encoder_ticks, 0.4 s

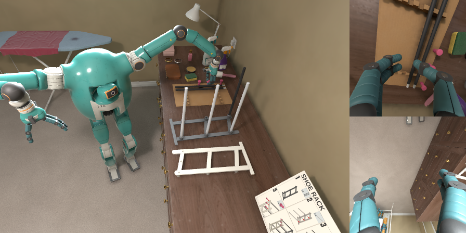R joints 111 97 -72 112 117 -94 -45, 395 -313 350, 11 13 -98, 2 99 14, 126, tips 0 -75 146, 12 74 147, -12 74 147. L joints 5 123 -59 69 -29 64 115, 158 745 146, -14 -6 -99, -98 17 12, 24, tips 0 21 145, 12 -20 147, -12 -20 146. Torso joints 470. Base. Camera 1172 -114 1105, -60 35 -72, 46 89 4
3310,3148,1226,3321,3384,984,1538,126,0,-75,146,12,74,147,-12,74,147,2105,3446,1380,2838,1721,2782,3353,24,0,21,145,12,-20,147,-12,-20,146,470,0,0,2048

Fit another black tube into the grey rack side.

3309,3148,1226,3321,3384,984,1538,126,0,-75,146,12,74,147,-12,74,147,2057,3336,1492,2797,1462,2763,3402,24,0,20,145,12,-20,146,-12,-20,146,470,0,0,2048
